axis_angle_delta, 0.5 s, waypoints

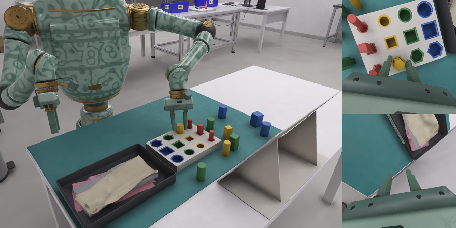R 496 -158 906, 34 0 -94, 94 0 34, 39. L 480 292 806, 37 -6 -93, -16 -99 0, 36. Base. Camera 1296 -50 1367, -82 30 -49, 34 94 1

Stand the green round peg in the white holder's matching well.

right position: 0.0 0.0 0.0
left position: 0.5 0.0 4.1; rotation: -0.04 -0.10 0.99 0.2
base: 0.0 0.0 0.0
